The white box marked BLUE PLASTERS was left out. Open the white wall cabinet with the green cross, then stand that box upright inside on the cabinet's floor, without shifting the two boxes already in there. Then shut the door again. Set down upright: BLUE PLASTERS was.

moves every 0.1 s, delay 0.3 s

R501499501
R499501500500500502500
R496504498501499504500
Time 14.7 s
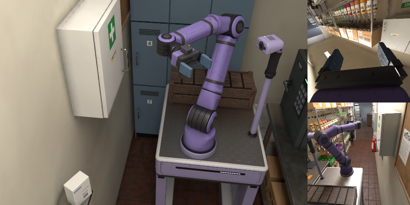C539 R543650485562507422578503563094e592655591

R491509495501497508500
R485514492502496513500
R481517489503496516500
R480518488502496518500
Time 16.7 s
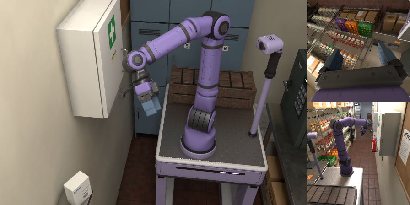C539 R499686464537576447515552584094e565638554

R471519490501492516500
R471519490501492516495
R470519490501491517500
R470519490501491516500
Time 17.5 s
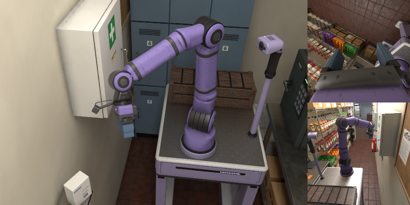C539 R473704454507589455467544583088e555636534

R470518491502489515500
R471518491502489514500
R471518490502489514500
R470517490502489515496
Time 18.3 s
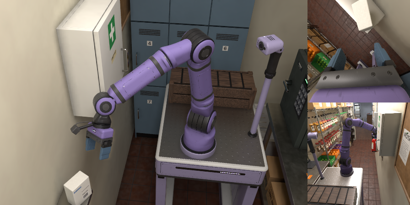C539 R443722443479589460425512565077e540641510

R493503498501498505500
R498500500
hold
hold
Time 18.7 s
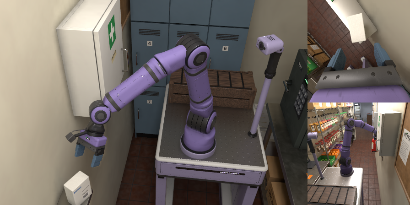C539 R436726441471587460419500559077e537642506

hold
hold
hold
R503497502
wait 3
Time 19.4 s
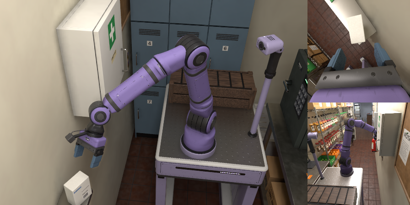C539 R436726441471587460419500559077e537643506

R499504499
R496512495500499500496
R493521490
R491527486
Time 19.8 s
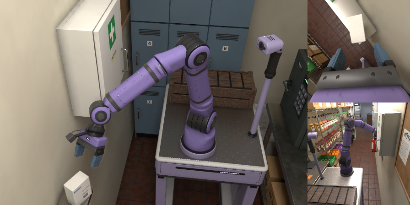C539 R436726441471587460419500559077e537642506

R490528486499500500497
R491526488499500500496
R494521491
R495518492500500500496
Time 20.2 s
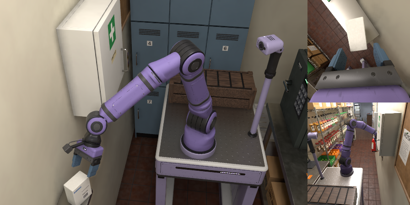C539 R432737436471587460419500558070e532646500

R497512495
R498507497500500501496
R500502499
R501500500500500500496
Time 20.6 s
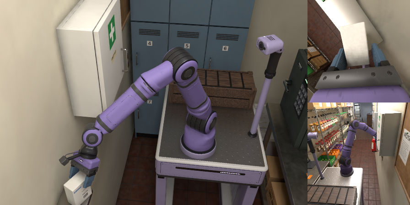C539 R429746431471587460419500558065e525650493

hold
R501498501500500500496
hold
R501498501500500500496
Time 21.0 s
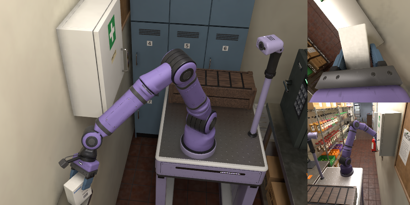C539 R429748430471587460419500558057e524651492

hold
R501499501499500500496
hold
R501499502500500500496
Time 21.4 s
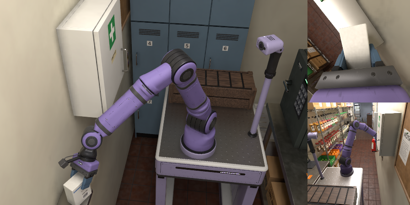C539 R429748430471587460419500558050e524651492

hold
R501499501
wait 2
R501493501500501500500
R501488501500503500500
R502490501500508500500
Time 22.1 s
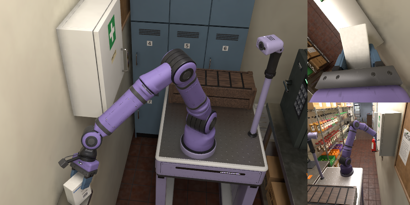C539 R429748431471587460419500558049e524651492

R502495501500514501500
R501498501500517501500
R501499501500517500500
R500499501500517500500
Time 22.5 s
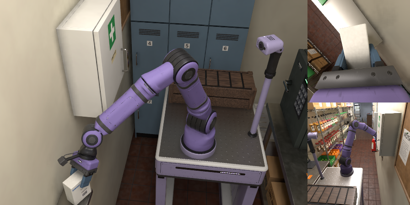C539 R429745431469587461422500563049e526650491

R500499501500518500500
R501499500500518500500
R501499500500518500500
R500499501500518500500
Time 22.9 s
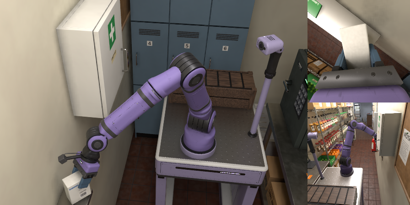C539 R429745431460587471441500581049e532652485

R500500501500517500500
R500500501500516501500e515516472
R500501500500514501500
R500505500500509500500
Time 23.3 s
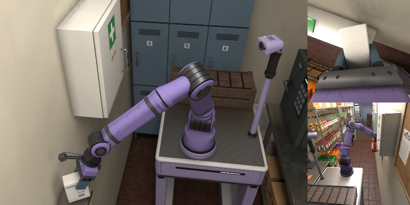C539 R428745430454587483466500594049e539656474

R500508502500504500500
R501506502
R502502501
hold
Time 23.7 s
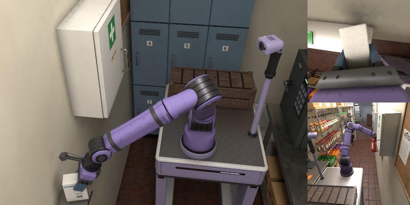C539 R428746430451587492485500599049e544662464

hold
R501502501500500499521
hold
hold
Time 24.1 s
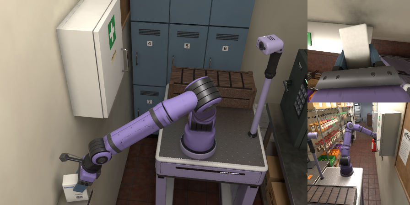C539 R428747430450586493486500599049e544662463

hold
R504495501
R507489501
R511481502
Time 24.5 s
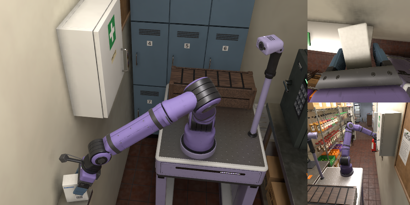C539 R428748430451587493486500599070e543663463

R515473504
R520474512498499501500
R524484526495499503500
R524496538493498504500
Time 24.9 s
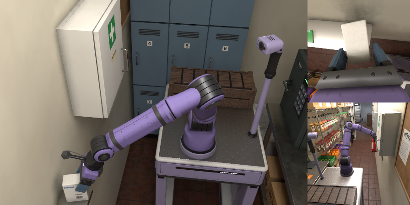C539 R431743431451587493486500599070e546661465

R522505544491498504500
R519508546491499504500
R518508547491499503500
R517506547491499503500
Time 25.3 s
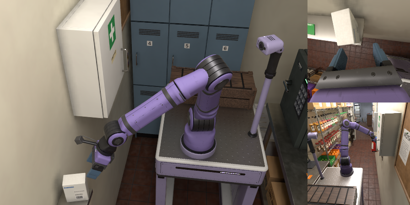C539 R441738443447584485483507598070e554650480

R516503549491500502500
R514500543493500502500
R510497533495500501500
R508496528496501501500
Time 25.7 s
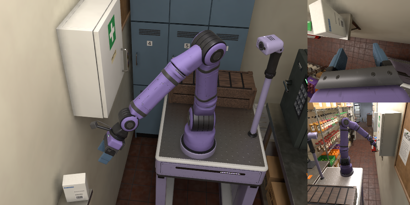C539 R448741464443578473481520596070e552640508

R507496525497501501500
R507495522498501500500
R506493519499502501500
R505493518499502501500e509500519
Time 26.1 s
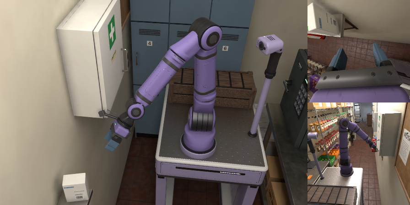C539 R453741479442574466481528594070e552637534

R505493518498502501500e509501522
R506493520498501501496e510501522
R507491524499502501500e516501521
R508486529499503501500e523502523
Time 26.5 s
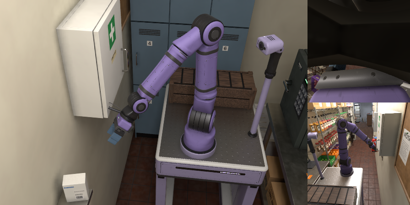C539 R454738485440573466483530594070e555636540

R510483534499504501495e530504525
R513480538500505501500e537506525
R514475543502506501496
R515472543503507500500
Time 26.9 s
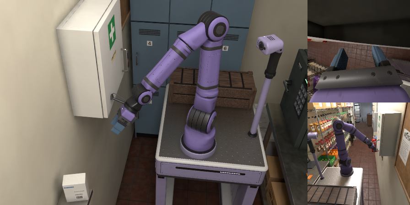C539 R457734497438571467486532594061e562637550

R516472542504508499496
R516471540505508499500
R515473536505508499500
R510483522503505499500e521509508
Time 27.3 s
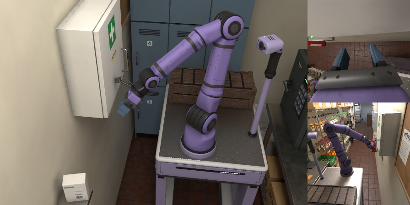C539 R463723515435572475495529596053e581641561

R503495507e503505514
Re496503515
Re495503515
Re495503516
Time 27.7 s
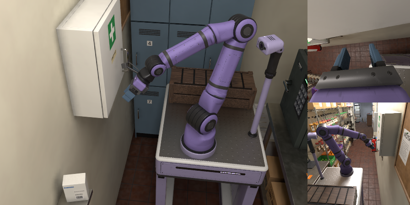C539 R469714527434573485504524597053e596646564

R505491510502503500496e505507515
R513479525505506499500
R519470535506509497496e528515512
R521467538506510497500e526516515
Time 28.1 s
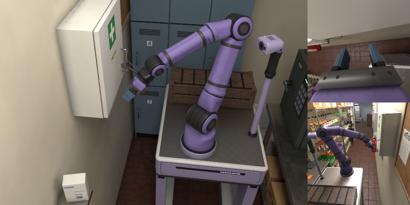C539 R469714527434574486504523597050e594647571

R521466537507511497496e522515512
R521465536507511497500e519512507
R520466535507511497496e516511506
R520466534507512497500e513509504
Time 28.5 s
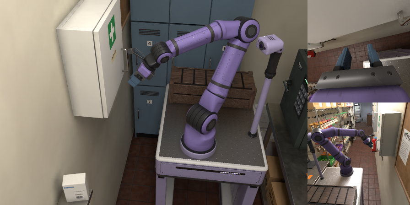C539 R476701542436577501518514597041e605653577

R517471528506511497500e509506503
R512480519504507498500e505503500
R506489510502504499500e504501497
R503495504
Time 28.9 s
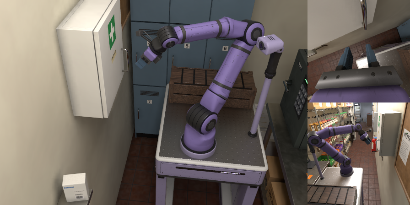C539 R485686557441578520535503594037e612659581

hold
R500500501
hold
hold
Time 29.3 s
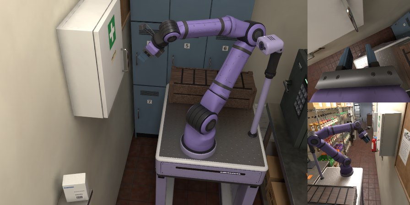C539 R487682561443578525540500592037e614659581

hold
R500501500
hold
R500500501
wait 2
R494501503501500501500
R487503506501500502500
R478506510501500504500e487494501
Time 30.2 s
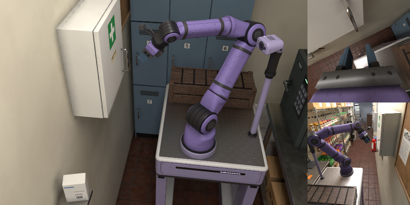C539 R487683561443578525540500592037e614659580

R471508512502500505500e482492503
R470509513502500505500e481490499
R473508512502500505500
R478506510502500504500
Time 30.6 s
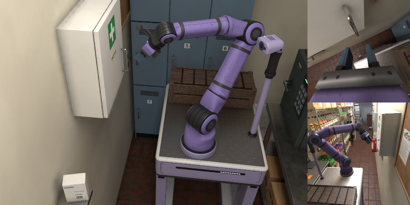C539 R480685564440575526540500592037e608656580

R484504507501500503500
R489502505501500502500
R493502504
R497501503500500501500
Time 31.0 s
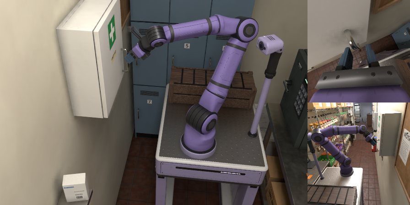C539 R469688568436571528540500592037e603653578

R498500502500500501463
hold
hold
R501500502
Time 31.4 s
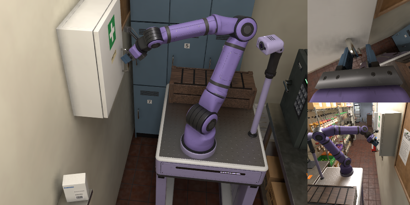C539 R466689569434570528540500592037e601652577

hold
hold
R504500501
R507500501500501500500
R512500499500502500500
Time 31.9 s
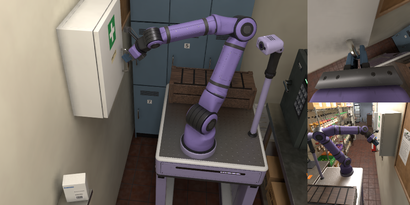C539 R466689569434569529540500592010e601651576

R518500498500502500500e512509510
R525500495500503500500e517513512
R531500492499504500500e520515512
R539500487499506500500e525517509
